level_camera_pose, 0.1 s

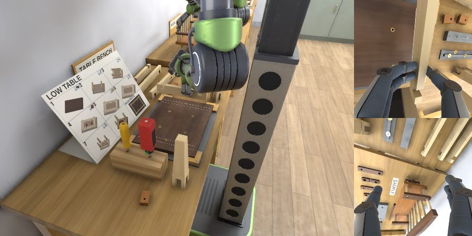R 81 380 1302, -11 96 24, -99 -9 -11, 126, tips 0 -75 146, 12 74 147, -12 74 147. L 54 532 872, 5 96 27, 32 -27 91, 11, tips 0 29 149, 12 1 140, -12 0 141. Base. Camera 1413, 0 61 79, 100 0 0
R520595575489596524401491489126t500500500i500500500m500500500 L513633468505596527532473591011t500500500i500500500m500500500 B500500500

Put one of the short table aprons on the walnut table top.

L519642471506596529531471591000t500481495i500515490m500513492
